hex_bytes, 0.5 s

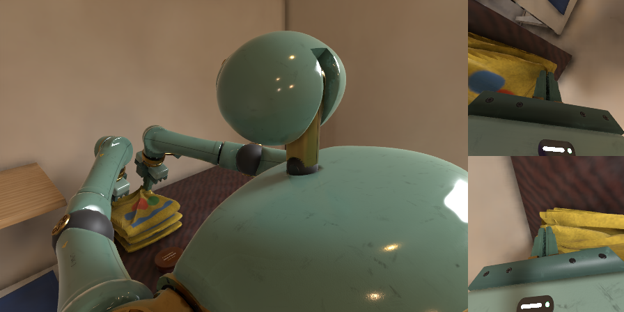R -320 392 819, -38 87 31, 68 49 -54, 2. L -412 392 711, -41 88 25, -75 -48 46, 3. Base. Camera 487, -2 35 94, 100 6 0

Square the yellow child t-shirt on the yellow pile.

80C85484E8137EF809F5F8107C58707DD7F67FBF58800800800
